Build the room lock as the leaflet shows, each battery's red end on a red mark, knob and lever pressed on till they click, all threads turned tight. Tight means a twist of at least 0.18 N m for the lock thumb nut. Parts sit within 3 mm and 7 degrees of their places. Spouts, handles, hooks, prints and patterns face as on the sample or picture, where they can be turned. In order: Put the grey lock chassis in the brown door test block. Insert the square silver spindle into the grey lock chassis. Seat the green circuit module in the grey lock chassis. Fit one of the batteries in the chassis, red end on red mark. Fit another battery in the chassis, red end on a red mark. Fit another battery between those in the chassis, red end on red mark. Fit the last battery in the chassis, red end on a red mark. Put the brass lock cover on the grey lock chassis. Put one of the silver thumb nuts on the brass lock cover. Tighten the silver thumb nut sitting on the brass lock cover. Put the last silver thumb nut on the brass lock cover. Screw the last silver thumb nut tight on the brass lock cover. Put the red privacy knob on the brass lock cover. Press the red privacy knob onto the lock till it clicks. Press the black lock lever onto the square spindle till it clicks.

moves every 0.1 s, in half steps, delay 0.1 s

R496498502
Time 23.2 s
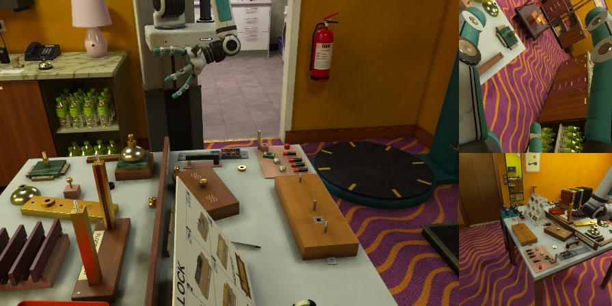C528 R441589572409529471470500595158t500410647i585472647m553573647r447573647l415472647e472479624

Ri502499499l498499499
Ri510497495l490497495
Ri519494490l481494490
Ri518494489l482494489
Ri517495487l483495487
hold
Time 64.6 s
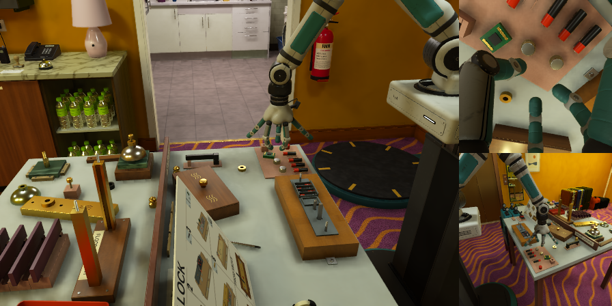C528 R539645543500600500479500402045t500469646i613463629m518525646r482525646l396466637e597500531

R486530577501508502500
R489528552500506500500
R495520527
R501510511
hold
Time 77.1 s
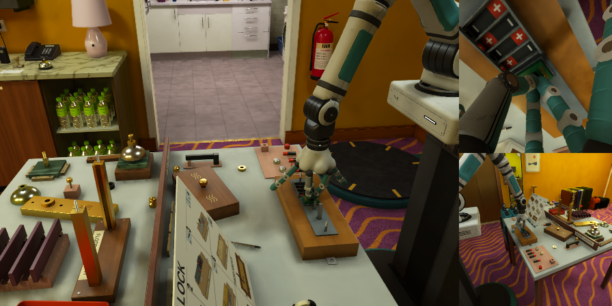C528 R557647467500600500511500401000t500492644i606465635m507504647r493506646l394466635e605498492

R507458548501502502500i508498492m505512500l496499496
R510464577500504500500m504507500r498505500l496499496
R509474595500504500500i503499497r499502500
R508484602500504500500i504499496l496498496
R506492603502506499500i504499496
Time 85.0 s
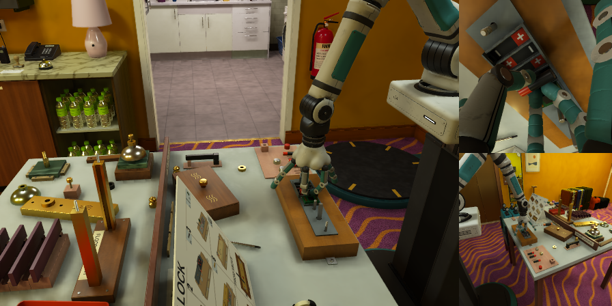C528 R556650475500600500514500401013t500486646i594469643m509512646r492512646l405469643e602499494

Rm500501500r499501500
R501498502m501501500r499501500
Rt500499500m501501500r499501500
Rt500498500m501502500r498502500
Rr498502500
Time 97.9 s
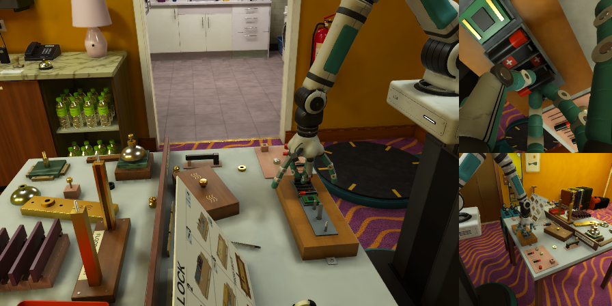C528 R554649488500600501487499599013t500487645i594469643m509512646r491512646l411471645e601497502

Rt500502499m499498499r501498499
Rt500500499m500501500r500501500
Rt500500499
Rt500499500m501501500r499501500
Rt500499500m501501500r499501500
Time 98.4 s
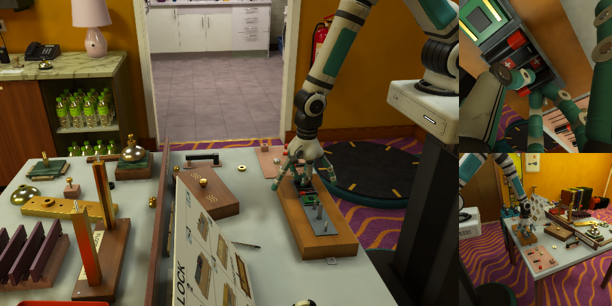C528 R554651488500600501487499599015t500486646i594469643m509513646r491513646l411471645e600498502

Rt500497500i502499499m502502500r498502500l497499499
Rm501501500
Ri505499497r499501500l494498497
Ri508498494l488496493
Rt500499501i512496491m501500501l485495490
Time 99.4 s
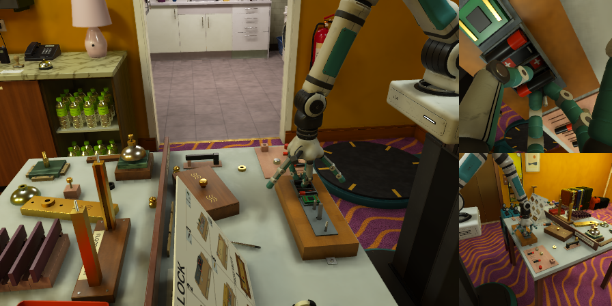C528 R554650488500600501487499599020t500482646i612463630m510514647r489515647l388464630e601498502

R503478501t500501500i501500499m500499500r501499500l499500500
R503480501m500500501r500499501
R502484499t500502501m499498501r501498501
R502490499t500503501m497497500r503496500
R502494499t500504501m497497500r503496500
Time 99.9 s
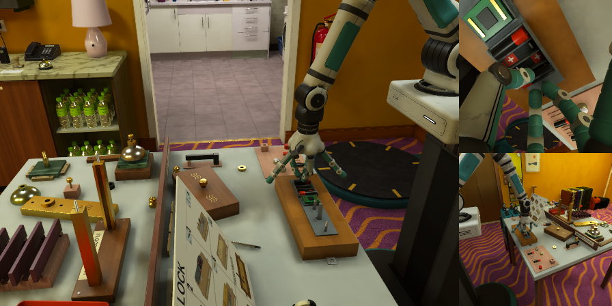C528 R554646488500600501487499599012t500486646i613463629m508511647r491512647l389464631e603495502

Rt500503498i499500501m498497498r502497498
Rt500511494i496501504m494492495r506492495l501500501
Rt500502500i500500501m498498500r502498500l499499498
Rt500500503i501500499m498499502r502499502
Rt500500503m498499502r503499502
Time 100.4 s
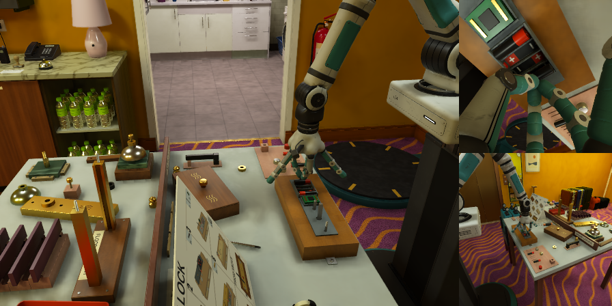C528 R554646488500600501487499599003t500491646i612464630m507507647r493508647l390464632e603495502

Rt500504501m495496502r505495502
Rt500504498m494494500r506494500
R501506502t500515491i500500499m489487490r511487490l498500498
R501514502t500526481i498501502m481477481r519477480l500501500
R503518501t500521486i492502506m484482485r516482485l506502505
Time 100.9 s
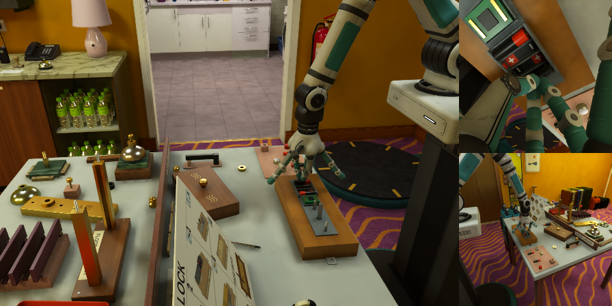C528 R554647488500600501487499599000t500496646i608465634m506504649r494504649l393466635e603496502

R504522503t500513491i491503507m488488491r512488491l509503507
R504524503t500506496i493502505m492494495r508493495l509503506
R504524500t500500499i494502504m495497497r505497497l505501503
R504518498t500503498i499500501m494494495r507494495l497499498
Rt500502499i502499498m494493495
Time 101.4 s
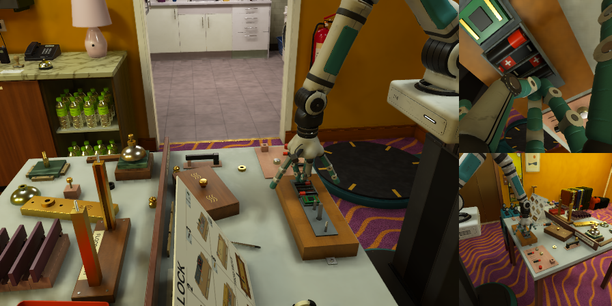C528 R554650488500600501487499599000t500497644i598468641m506507650r494507650l403469642e601497502

Ri505498496l494498495
Ri506498495l493498494
R504514500i504499497m493491495r507492495l496499497
R504500500t500498501i504499497m496495496r504496496l496499497
R503482501t500490502i506498495m502503498r498504498l491497492
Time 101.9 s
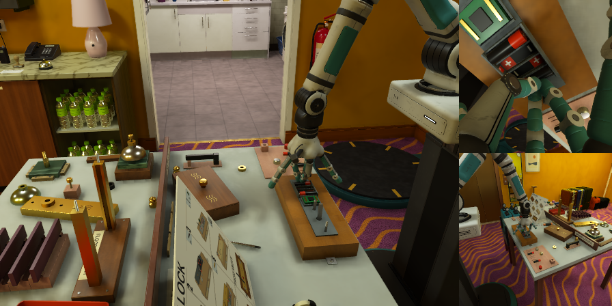C528 R554649488500600501487499599000t500497644i604466636m506507650r494507650l397467638e601498501

R503458507t500485502i508498493m507510499r493511499l493497494
R505442520m505509498r496509498l493498494
R509450551i504499497l494498494
R509468580t500497500l497499497
R510490597l497499497
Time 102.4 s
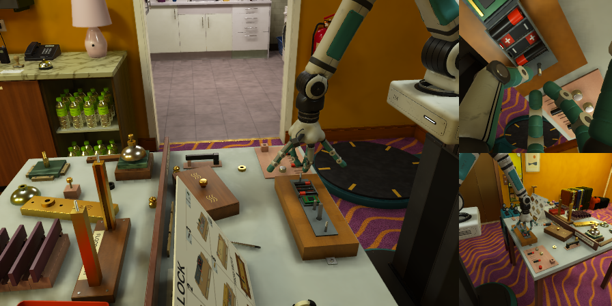C528 R555639498500600500487500599022t500481647i613463629m511515647r489515647l390464632e609490509

R513506602l497499498
R513522602l497499497
R512532600
R511540594500502500500l499500499
R510546583
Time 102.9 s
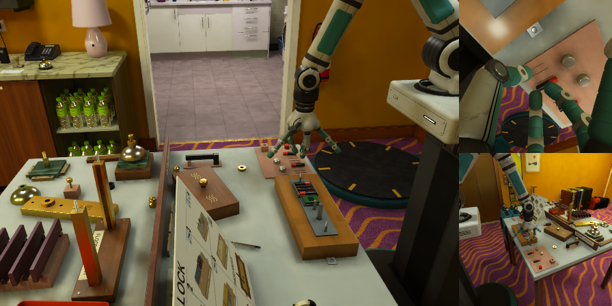C528 R558644522500600500487500599023t500481646i613463629m512516647r489516647l387463629e607491519

R507544557
R506534531
R504518514
hold
hold
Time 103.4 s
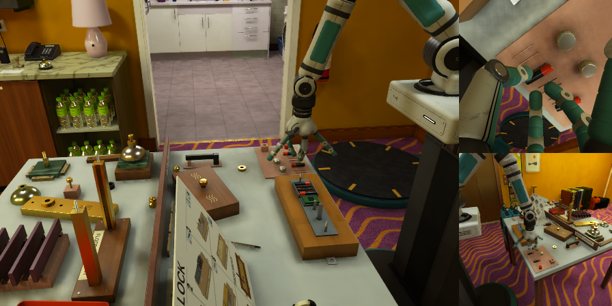C528 R559653533500600500488500599023t500481646i613463629m512516647r489516647l387464629e600497527

hold
hold
hold
R502500499
hold
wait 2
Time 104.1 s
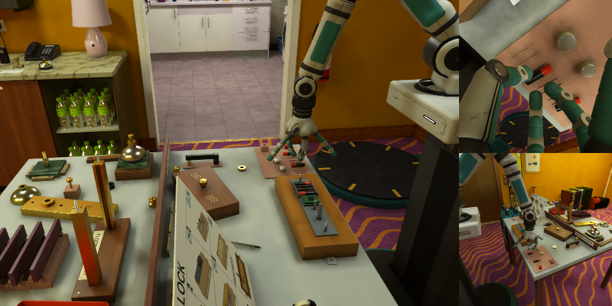C528 R559653533500600500488500599023t500481646i613463629m512516647r489516647l387464629e600497527

R502510510
R504524518500502500500
R502530519
R502530514500502500500
R504526509
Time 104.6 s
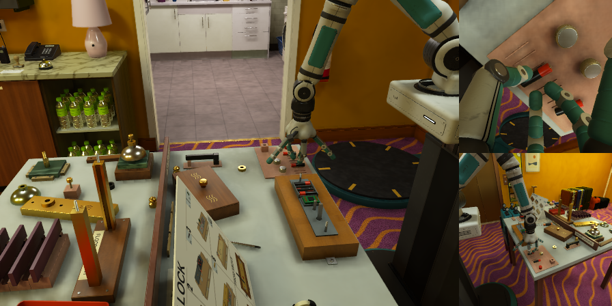C528 R559659536500600500489500599023t500481646i613463629m512516647r489516647l387464629e596501530

R504520503
R503518501
R500516500
R501510502
Rt500501500m499498500r501498500
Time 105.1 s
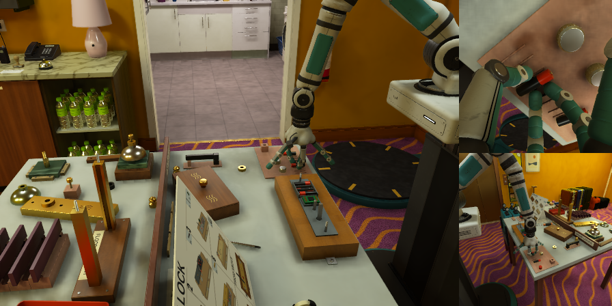C528 R559663536500600500489500599022t500481646i613463629m511515646r489515647l387464629e593504530

Rt500505500m497496500r503496500
hold
Rt500505500m497496500r503496500
Rt500499500m497496500r503496500
Rt500502499m499499499r501499499
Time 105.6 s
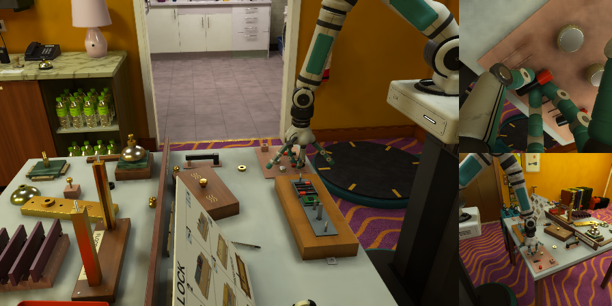C528 R559663536500600500489500599014t500484647i613463629m508512647r491512647l387464629e593504530

Rt500505497i498500501m498497497r502497497l503501502
Rt500510495i495501504m497496496r504496496l506502505
R503502501i494502505m496495496r504495496l506502505
R503494501i494502505l506502505
R503484501i494502505l506502505
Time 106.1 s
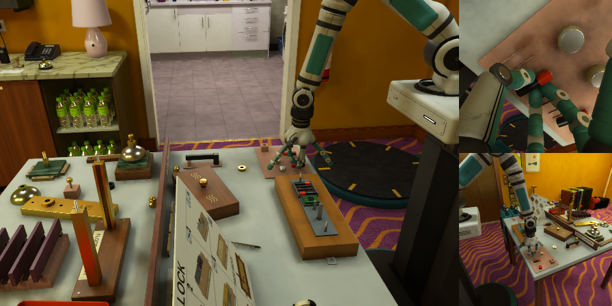C528 R559663536500600500489500599011t500486646i607465634m507511646r492511646l393466634e593504530

R503472501i494502505r503494497l506502504
R503468501i494502504m497494497l506502504
R503478501i494502504l507502504
R503492501i494502504l507502504
Ri493502504l506502504
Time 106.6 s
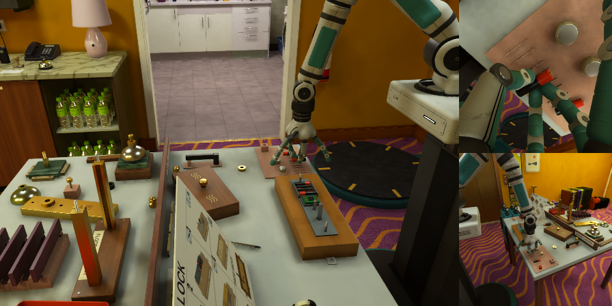C528 R560658536500600500489500599011t500486646i599468640m507511646r492511646l402468640e596500530

Rl505501503
R501496497i496502502l505501503
R500484487i496501502l505501502
R500472471
R498462448
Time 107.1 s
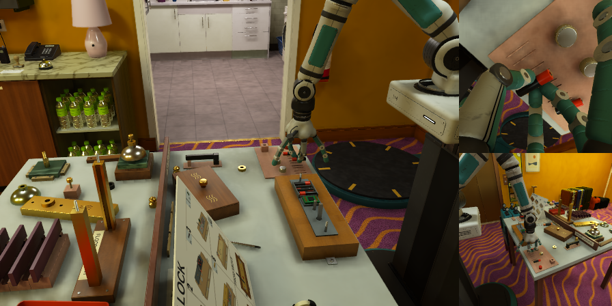C528 R559655533500600500489500599011t500486646i591470644m507511646r492511646l411471645e598498527

R494456430
R495456418
R495460414500498500500
R494464412
R491468411
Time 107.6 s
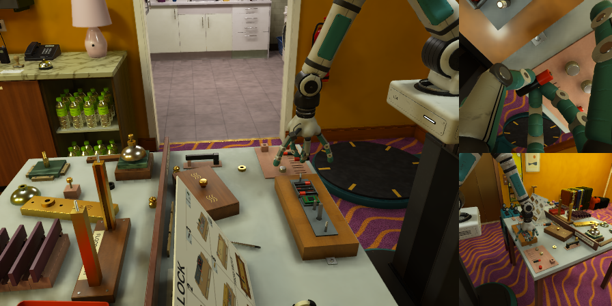C528 R558645514500600501489499599011t500486646i590470645m507511646r492511646l411471645e604493517

R493474410
R493480410
R494496412498498501500
R494512421
R496526449
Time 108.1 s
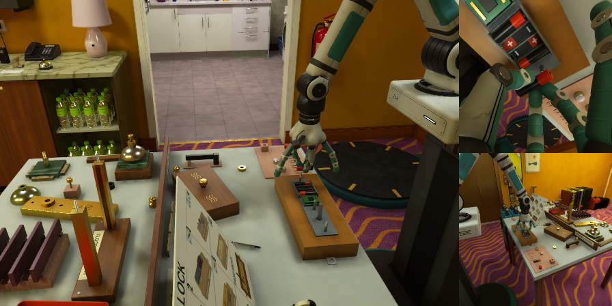C528 R555642487500600501488499599011t500486646i590470645m507511646r492511646l411471645e607492503

R498530477
R500520496
hold
R504498503
hold
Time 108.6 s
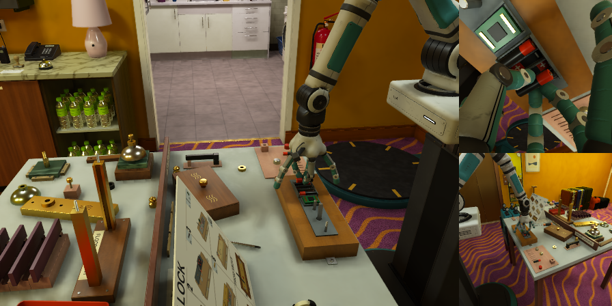C528 R555646484500600500488500599011t500486646i590470645m507511646r492511646l411471645e604495500

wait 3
R502498504
Ri499501500m498494497r502494497
hold
hold
R501504502
R503510501500502500500
R503512501
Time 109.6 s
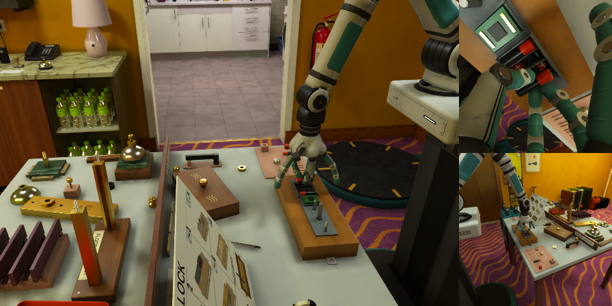C528 R555647484500600500488500599011t500485646i589471645m508511646r492511646l411471645e603496500

R501512502t500506497m499496498r502496498
R501506502t500502499m499499499r501499499
Rt500499500m500501500r499500500
Rr499501500
Rm501501500
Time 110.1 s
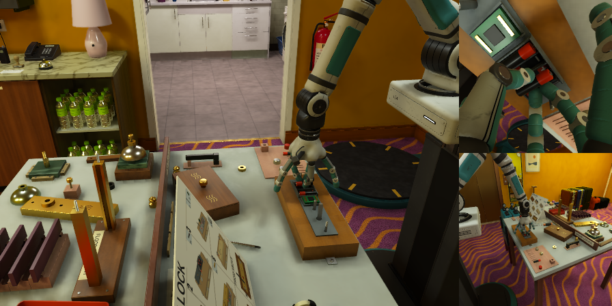C528 R555649484500600500488500599013t500484647i589471645m508512646r492511646l411471645e602497500

Rt500499500r499501500
Rt500498499i502499499m503503500r498503500l498500499
Rt500498499
Rt500499500m502502500
hold
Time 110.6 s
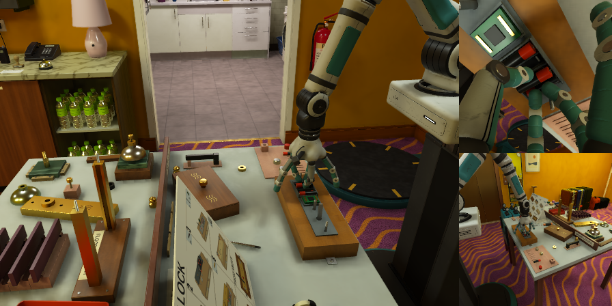C528 R555649484500600500489500599019t500482646i591470644m510514646r490514646l410471644e602497500

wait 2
R501490502i522493485m501501501r499501501l478493485
R503482501t500505498i520493487m498497499r502497499l479493487
R504482500t500516491i511496493m492489493r508489493l488496492
R504488498t500525482i497501502m486481485r514481485l503501503
Rt500496503i503499497m501502502r499502502l496499497
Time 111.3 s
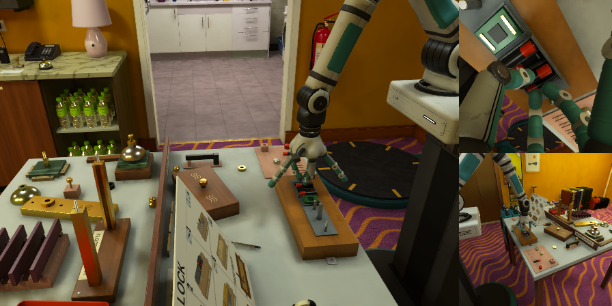C528 R555646484500600500489500599002t500493640i609464633m506508642r493508642l392465633e604495500

R503496501t500491508m502505505r498505505
Rm501504505r499504505
Rt500500502m499500502r501500502l498499498
R501498502t500504501m498497501r503497501
Rt500505500i501500499m497496500r503496500
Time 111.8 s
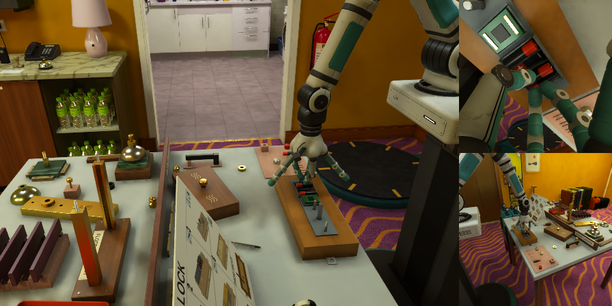C528 R555646483500600500489500599010t500487646i612463630m508511647r492510647l388464630e604495500

Rt500505500m497496500r504495500
Rt500505500m495494502r505494502
R501500502t500503498m494494500r506494500
R501506502t500514491i496501503m489487489r511486490l502501502
R503514501t500526481i494502505m482477478r520475479l505501504
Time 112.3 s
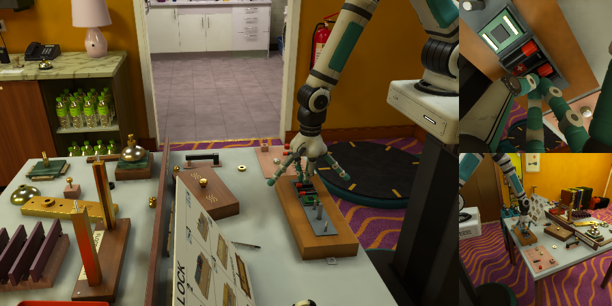C528 R555646483500600500489500599000t500494646i613463629m506505650r494505651l387463629e604496500

R504518503t500521486i494502505m485483484r516482484l507502506
R503520501t500512492i494502505m489488490r512487490l506502505
R503520501t500504497i494502505m492493494r508492494l506502505
R503524501t500501500i494502504m494494496r506494496l506502505
R502522499i494502504l503501502
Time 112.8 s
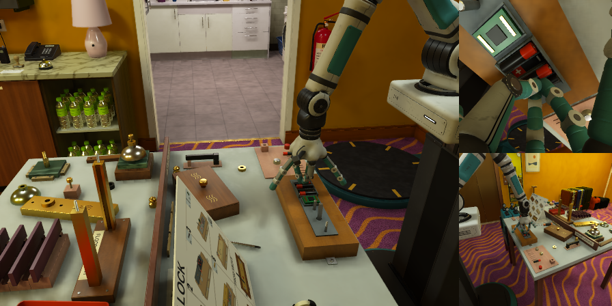C528 R555649484500600500489500599000t500499643i604466636m507507649r495506650l395466636e602497499

R502522499i499501501l498499498
Ri503499498m493492495r507492495l495498495
Ri505498497l492498494
R502518499i504499497l495499496
R502506499t500495502i504499497m496496496r504496497l496499497
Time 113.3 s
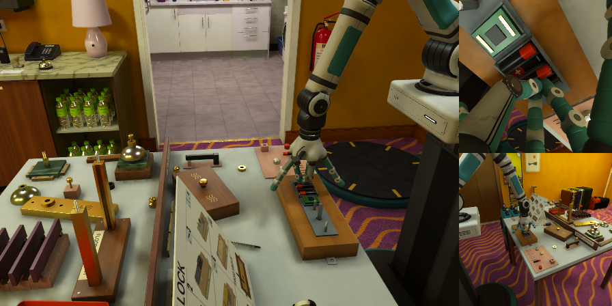C528 R555649484500600500489499599000t500500643i604466636m507507650r495506650l396466637e602497499

R503488501t500487503i506498495m501503497r498504498l495498495
R503466507t500482503i507497494m506510499r495508496l493498494
R503448521t500486502i506498495m504509498r494509497l496499497
R502448552500504500500m503506499r496507499
R501462581500506500500l497499497
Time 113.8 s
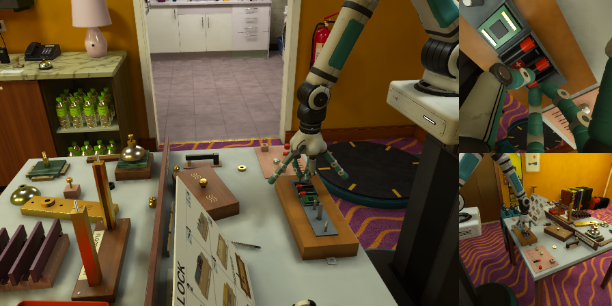C528 R555643485500600500488500599016t500483646i612463630m510514647r491512647l390464632e606493502

R502480598499506498500
R502492603500506500500
R503502605
R503508605500504500500
R502514603500506500500
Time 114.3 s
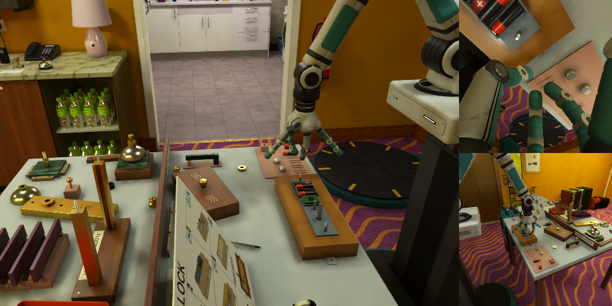C528 R555638513500600500494500600022t500481646i613463629m511516646r489515647l387463629e609489517

R502518603502506499500
R503522600503506501500
R503526600503506501500
R503532596500506500500
R502534585500504500500
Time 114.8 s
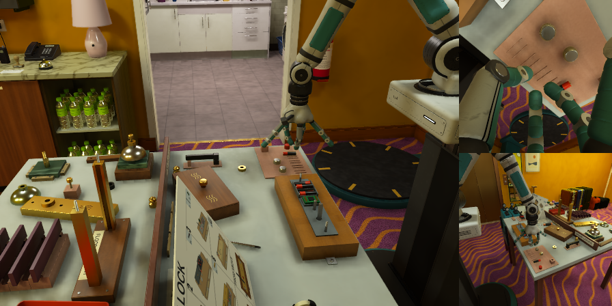C528 R556644538500600500499500600022t500481646i613463629m511516646r489515647l387463629e605492529

R500534562
R501528535503502501500
R502516514
hold
hold
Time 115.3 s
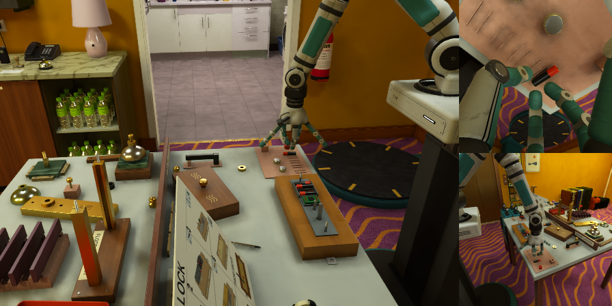C528 R556652552500600500501500600022t500481646i613463629m511516646r489515647l387463629e600498537

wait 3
R502498499
hold
R502500499
R502500499
hold
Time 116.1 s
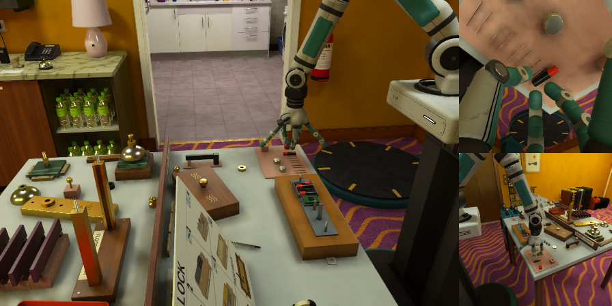C528 R556652552500600500501500600022t500481646i613463629m511516646r489515647l387463629e600498537

hold
R502508508500498500500
R500518518
R499524527500496500500
R499524531500494500500
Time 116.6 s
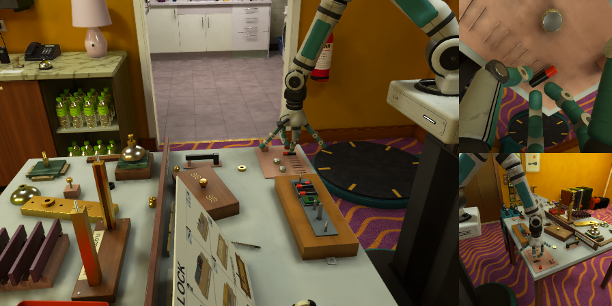C528 R555655555500600500500500600022t500481646i613463629m511516646r489515647l387463629e598501540

R500522524
R500522513500498500500
R500520504
R503520501
R503518501
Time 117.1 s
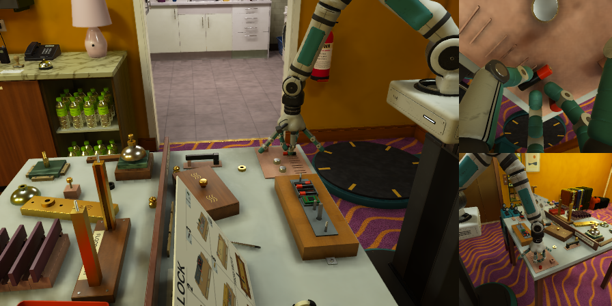C528 R555661558501600500497500600022t500481646i613463629m511516646r489515647l387463629e595505543

R503516501
R500508500
Rt500502500m499499500r501498500
Rt500505500m497496500r503496500
R502504499
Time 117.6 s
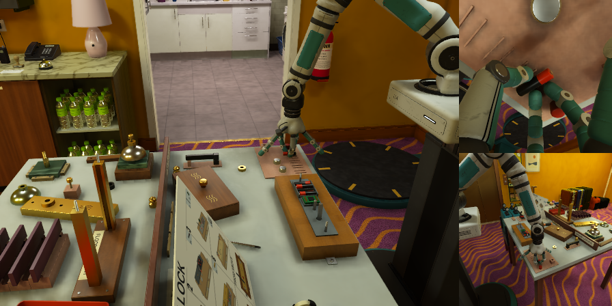C528 R555663558501600500498500600020t500482646i613463629m511515646r489514647l387463629e594508543

Rt500499500m497496500r503496500
Rm497496500r501500500
Rm497496500
Rm497496500r500501500
Rt500502499m499499499r501499499
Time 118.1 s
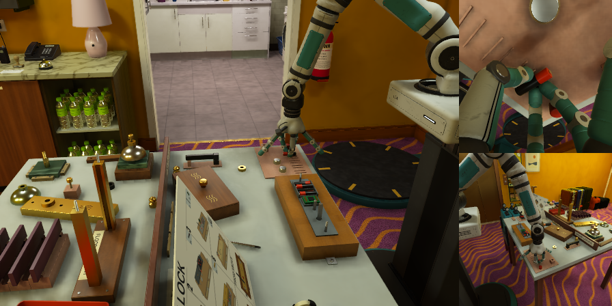C528 R555663559500600500498500600013t500482647i613463629m507509647r492511647l387463629e594508543

Rt500506498i498501502m498498498r503496498l503501503
Rt500509496i495502505m497496496r505494496l506502505
R504502500i493502506m496494496r505494496l506502505
R503494501i493502506l506502505
R503484501i494502505l506502505
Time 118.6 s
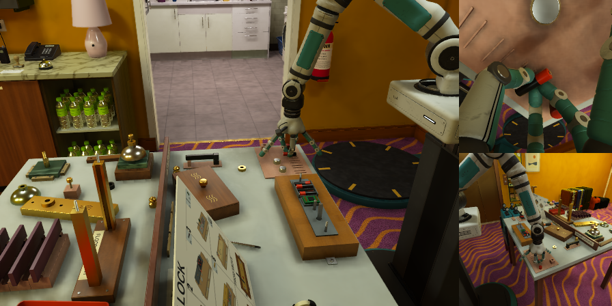C528 R555663558500600500497500600010t500484646i608465634m507509646r493510646l393465634e594508543

R503472501i494502505l506502505
R502468499l506502504
R502478499i497501502l506502504
hold
Ri499500501l505501503
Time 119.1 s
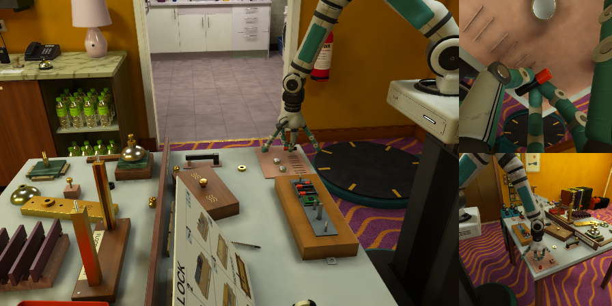C528 R555658558500600500497500600010t500484646i600467640m507509646r493510645l401468641e597504542

Ri497501502l504501502
R503496496500498500500
R502488486500484500500i498501501l503501501
R502478471500466500500l503501501
R503472454500448500500i499500501l504501502
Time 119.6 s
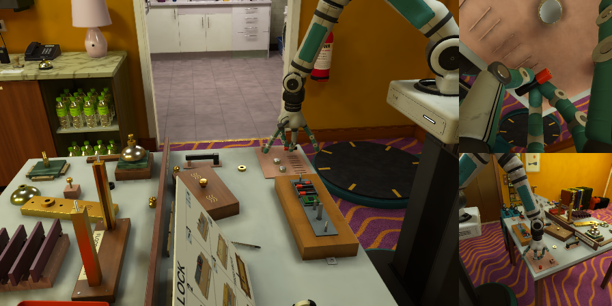C528 R555656555501600500485500599010t500484646i597469642m507509646r493510645l408470644e598502540

R502472444500434500500i497501502
R502474439498428501500i498501501l502501501
R504476438498428501500i501500499
R504478438500428500500i501500499
R502478437500428500500i498500501
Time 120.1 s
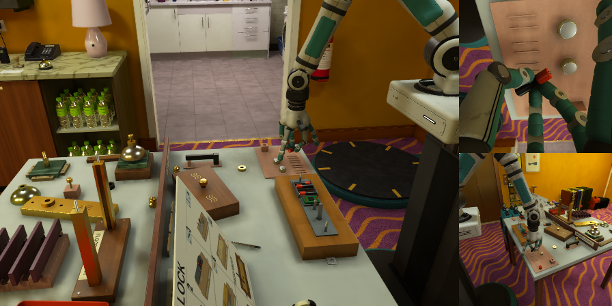C528 R555650541500600500433500574010t500484646i596469642m507509646r493510645l411471645e601497532

R502480437500428500500
R502480439498428501500
R503482441497428499500
R501482440499430498500
R502484439500430500500
